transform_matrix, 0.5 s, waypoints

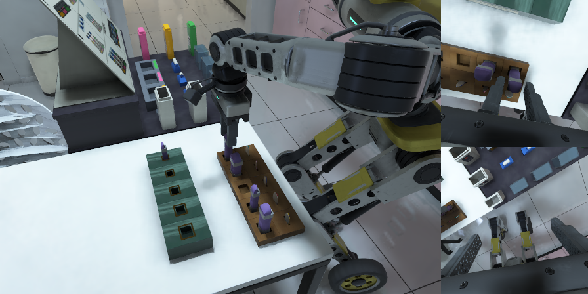R 388 -111 331, 0 0 -100, 0 -100 0, 110. L 414 183 85, 0 0 -100, 30 -95 0, 32. Base. Camera 440 732 541, -1 -75 -67, -100 2 -1
right matrix: 1.000 -0.002 0.000 0.388 -0.002 -1.000 0.001 -0.111 0.000 -0.001 -1.000 0.331; gripper: 0.110
left matrix: 0.955 0.298 0.002 0.414 0.298 -0.955 0.000 0.183 0.002 0.000 -1.000 0.085; gripper: 0.032
base: 0.000 0.000 0.000

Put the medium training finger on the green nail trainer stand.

left matrix: 0.955 0.298 0.003 0.414 0.298 -0.955 0.000 0.183 0.003 0.001 -1.000 0.077; gripper: 0.000
